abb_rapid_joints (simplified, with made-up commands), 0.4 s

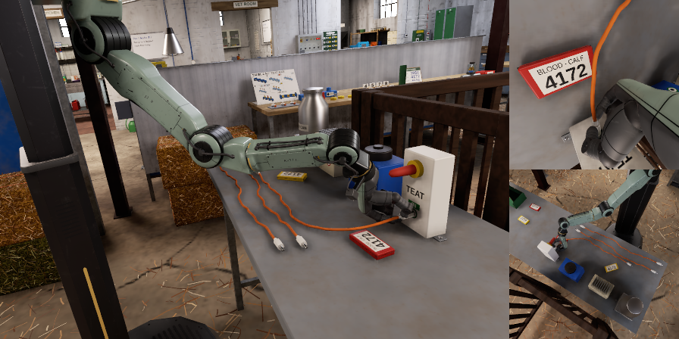R joints 55 39 58 26 -70 -164, 581 -597 45, 57 -68 -47, 22 67 -71, 8, tips 24 36 128, 24 74 131, 8 54 76, -14 51 67. Torso joints 680. Base. Camera -131 -1015 482, 51 79 -34, 82 -57 -9
MoveAbsJ [55.4,39.4,57.8,25.5,-70.1,-163.6], v10, fine, tool0;
g_MoveTo 8.4;
Set_thumb [23.9,36.4,128.1];
Set_index [23.9,73.6,131.1];
Set_middle [8.3,54.2,75.5];
Set_ring [-13.9,51.3,67.2];
Set_torso [680.3];
Set_base [0.0,0.0,0.0];

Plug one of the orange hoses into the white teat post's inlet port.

MoveAbsJ [56.2,37.5,60.7,26.6,-70.8,-164.1], v30, fine, tool0;
g_MoveTo 9.6;
Set_thumb [22.9,36.7,128.1];
Set_index [23.8,76.4,130.5];
Set_middle [8.3,53.2,82.7];
Set_ring [-13.9,50.3,73.4];
Set_base [-0.1,0.0,0.0];
